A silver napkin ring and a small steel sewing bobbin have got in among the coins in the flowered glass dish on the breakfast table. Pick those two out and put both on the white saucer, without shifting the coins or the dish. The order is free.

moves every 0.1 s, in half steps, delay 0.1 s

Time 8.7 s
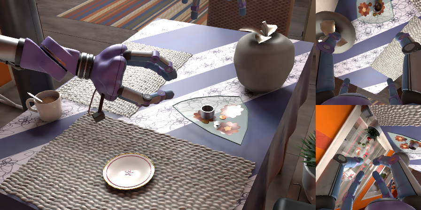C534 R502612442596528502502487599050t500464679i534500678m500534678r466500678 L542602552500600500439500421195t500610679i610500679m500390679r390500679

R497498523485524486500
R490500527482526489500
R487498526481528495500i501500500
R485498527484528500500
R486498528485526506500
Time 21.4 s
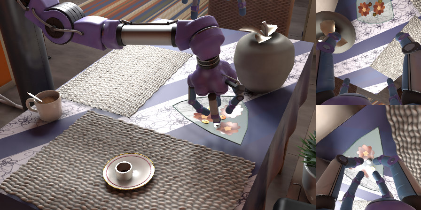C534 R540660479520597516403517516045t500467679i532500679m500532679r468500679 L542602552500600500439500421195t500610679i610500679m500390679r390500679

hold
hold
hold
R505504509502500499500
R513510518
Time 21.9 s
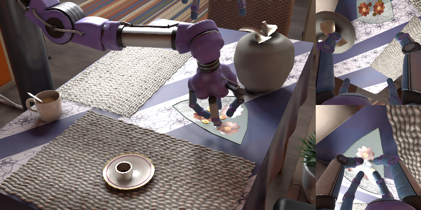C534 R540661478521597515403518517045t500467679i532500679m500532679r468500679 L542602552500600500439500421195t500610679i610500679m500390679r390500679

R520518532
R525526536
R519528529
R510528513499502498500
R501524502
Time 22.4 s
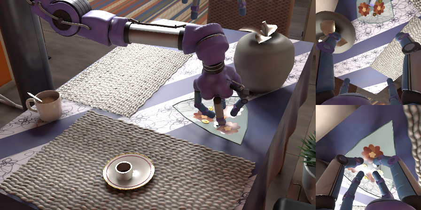C534 R545667486521596516403518517045t500467679i532500679m500532679r468500679 L542602552500600500439500421195t500610679i610500679m500390679r390500679

R500520500
hold
hold
hold
R497502499t500506500i495500500m500494500r505500501
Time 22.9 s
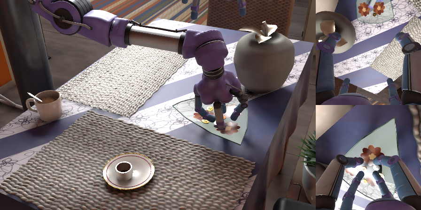C534 R545670486522596516403519517045t500467679i532500679m500532679r468500679 L542602552500600500439500421195t500610679i610500679m500390679r390500679

R496502498498498501500r505500501
R495502496t500506500i494500500r505500500
R498502497t500506499i494500499m500494499r507500499
Rt500506499i494500499m500494499r507500499
R499500498t500506500i499500500m501500500
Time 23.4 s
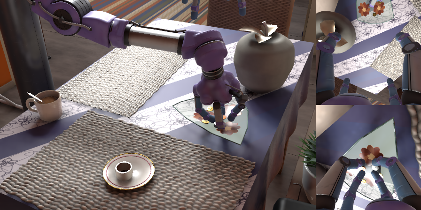C534 R545671485521597515403519516030t500476679i526500679m499525679r474500679 L542602552500600500439500421195t500610679i610500679m500390679r390500679

Rt500505500i501501500m501501500r505500500
Rt500505500r505500500
Rt500505500r505500500
Rt500505500r505500500
Rt500505500r505500500
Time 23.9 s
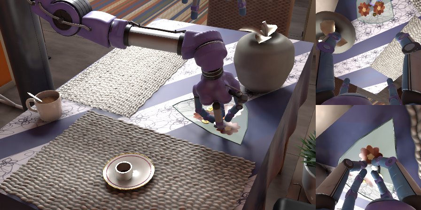C534 R545671485521597515403519516023t500484679i526500679m499526679r482500679 L542602552500600500439500421195t500610679i610500679m500390679r390500679

Rt500505500r505500500
Rt500505500r506500500
Rt500505500r506500500
Rt500505500r507500500
Rt500502499i498500499m501498499r504499498
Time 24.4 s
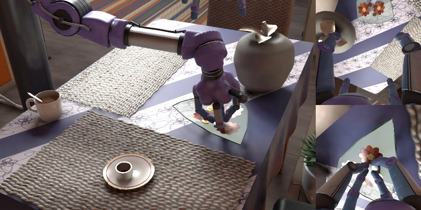C534 R545671485521597515403519516016t500490680i527500679m499526679r488501681 L542602552500600500439500421195t500610679i610500679m500390679r390500679

Rt500502498i497500499m501497499r504499497
hold
hold
R500496500
R500488500501502502500m501498499
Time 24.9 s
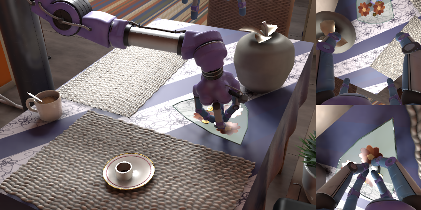C534 R545671485521597515403519516014t500491679i525499679m499525679r488502680 L542602552500600500439500421195t500610679i610500679m500390679r390500679

R500472500
R499458498t500501499i498501499
R488444491
R474434478
R450448460r503499498
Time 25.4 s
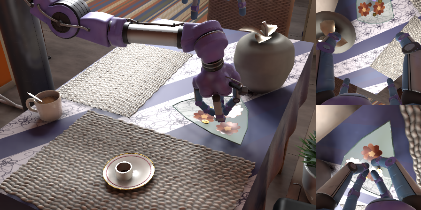C534 R543660484521597515403518517014t500491679i525499679m499525679r488502680 L543602552500600500439500421195t500610679i610500679m500390679r390500679

R429474444
R416492433
R415496431
R415498431
R415500431
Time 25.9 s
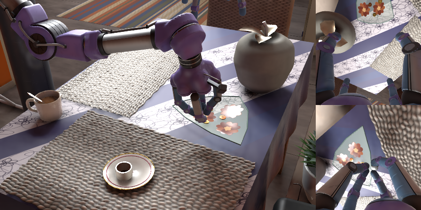C534 R524654469521597515403519517014t500491678i525499679m499525679r488502679 L542602552500600500439500421195t500610679i610500679m500390679r390500679

R415498431t500501499
R417498430
R418498432
R415498431
R416498433
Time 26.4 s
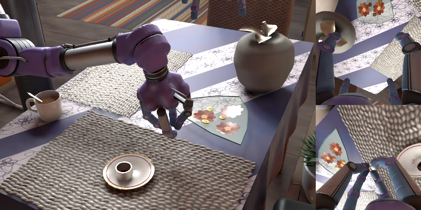C534 R501653451521597515403519517014t500491678i525499679m499525679r488502679 L542602552500600500439500421195t500610679i610500679m500390679r390500679

R420502435
R434514445
R452526460
R474530478
R491524492
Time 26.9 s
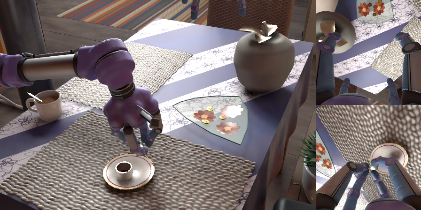C534 R484657438521597515403518517014t500491678i525499679m499525679r488502679 L542602552500600500439500421195t500610679i610500679m500390679r390500679

R499514498
R500506500
Rr502499498
hold
hold
R501506502r503499499
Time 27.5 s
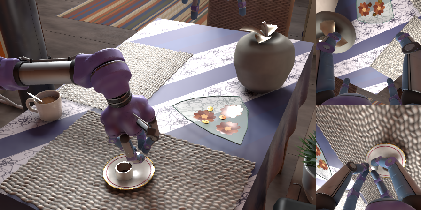C534 R484659437521597515403518517014t500491678i525499679m499525679r488502679 L542602552500600500439500421195t500610679i610500679m500390679r390500679

R501516502
R500528500
R499538498
R500536500
R501526502499500498500
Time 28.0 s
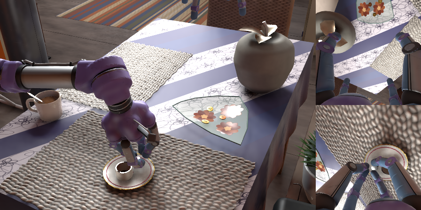C534 R484666437520597516403518517014t500491678i525499679m499525679r488502679 L542602552500600500439500421195t500610679i610500679m500390679r390500679

R500512500
hold
hold
hold
R501500497t500498500i499501499m501499499r501499499
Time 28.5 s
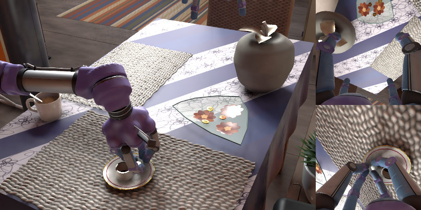C534 R484668437521597515403518517014t500491678i525499679m499525679r488502679 L542602552500600500439500421195t500610679i610500679m500390679r390500679

R501500497500498500500t500489501i502501500m501502500r492499500
Rt500482501i505501500m501506500r482499500
R500498500t500480500i506501500m501507500r480499500
R500496500t500486500
R500494500
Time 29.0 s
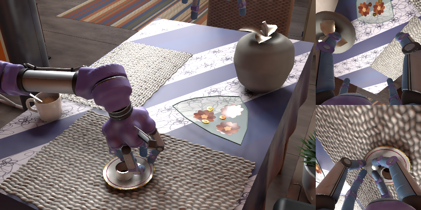C534 R484668437521597515403518516039t500472679i530500678m500530678r472501679 L542602552500600500439500421195t500610679i610500679m500390679r390500679

R500488500t500498500r498500500
R500478500t500494500i507500500m500506500r494499500
R500456500t500483500i518500500m500518500r483499500
R496434498
R484414488
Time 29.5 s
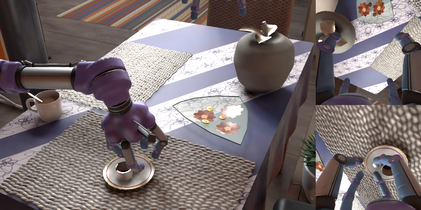C534 R484661437521597515403519516064t500457679i541500679m500541678r459500679 L542602552500600500439500421195t500610679i610500679m500390679r390500679

R471408477
R463414471t500499500
R461430472
R471452477
R480470486
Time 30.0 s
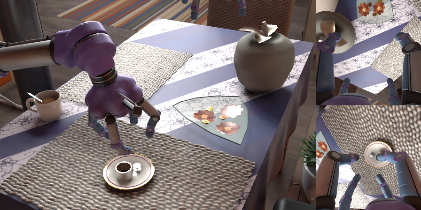C534 R476640431521597514403519516080t500451679i549500679m500550678r451500679 L542602552500600500439500421195t500610679i610500679m500390679r390500679

R492486493
hold
hold
hold
hold
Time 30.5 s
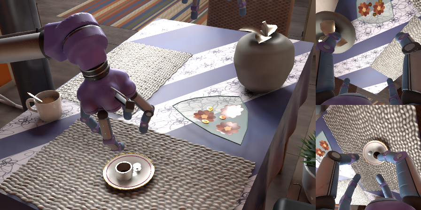C534 R474637430521597515403519516080t500450679i549500679m500550678r451500679 L542602552500600500439500421195t500610679i610500679m500390679r390500679

hold
hold
hold
hold
hold
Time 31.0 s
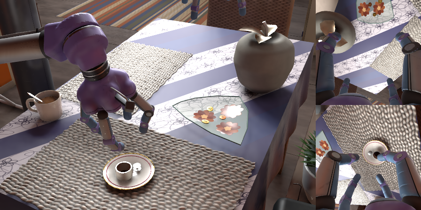C534 R474637430521597515403518516080t500450679i549500679m500550678r451500679 L542602552500600500439500421195t500610679i610500679m500390679r390500679

hold
hold
hold
hold
hold
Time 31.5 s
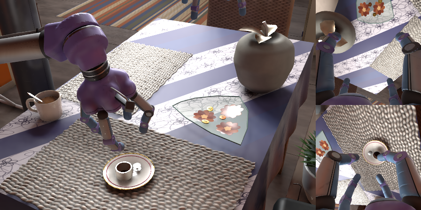C534 R474637430521597515403518516080t500450679i549500679m500550678r451500679 L542602552500600500439500421195t500610679i610500679m500390679r390500679

done
